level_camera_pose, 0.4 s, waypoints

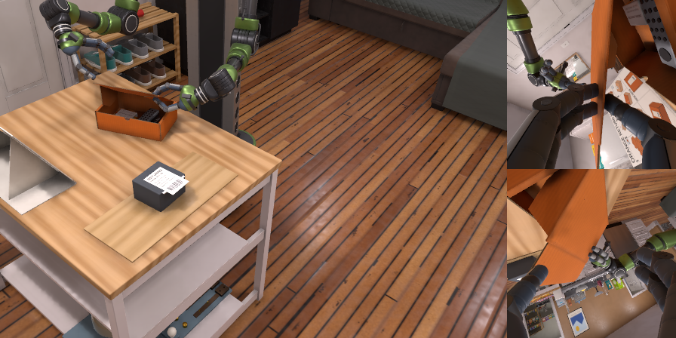R -484 821 1556, 80 59 -10, 36 -34 87, 101, tips 0 -60 145, 12 58 147, -12 58 147. L -283 898 1503, -98 3 21, -11 76 -64, 0, tips 0 19 143, 12 1 145, -12 3 144. Base. Camera 1051, 4 63 78, 100 -6 0
R379705639580559490536466587101t500500500i500500500m500500500 L429724626402503521489576436000t500500500i500500500m500500500 B500500500

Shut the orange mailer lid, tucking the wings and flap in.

R403704633559580490529491595101 L429725626402503521489576436000t500478489i500521487m500517489
